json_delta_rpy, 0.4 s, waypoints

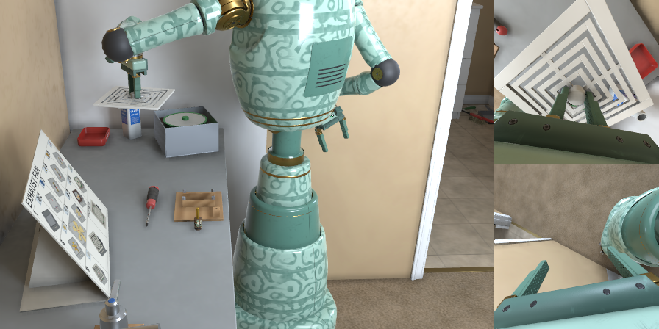R 12 -276 799, -29 -20 -93, -1 98 -21, 110. L 376 353 1019, 1 0 -100, 99 -14 1, 30. Base. Camera -1225 1263 1579, 68 -60 -41, -66 -75 2

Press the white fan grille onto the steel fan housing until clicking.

{"right": {"position": {"x": -0.2, "y": -0.1, "z": 0.0}}, "left": {"position": {"x": -2.9, "y": -162.5, "z": 12.5}, "rotation": {"roll": -0.1, "pitch": 0.2, "yaw": 12.6}, "grip": 0.18}}
